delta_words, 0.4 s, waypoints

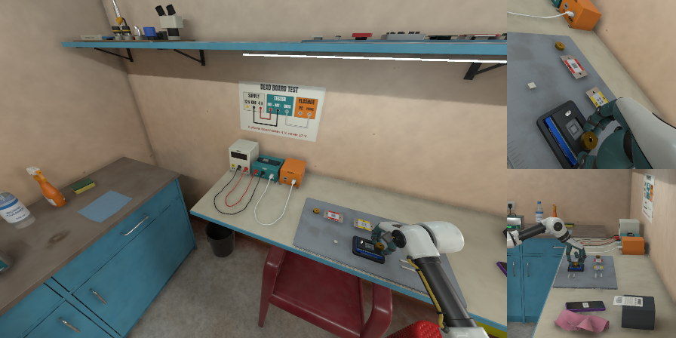R 442 603 400, 2 100 0, 1 0 100, 28, tips 15 25 124, 24 68 126, 6 68 126, -10 40 65, -22 40 59. Base. Camera 653, 0 56 83, 100 0 0

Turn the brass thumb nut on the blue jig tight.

R right 2 away 1 ccw 43 tipleft 1 close 1t500500500i500499500m500500500r500501501l501499501 B500500500
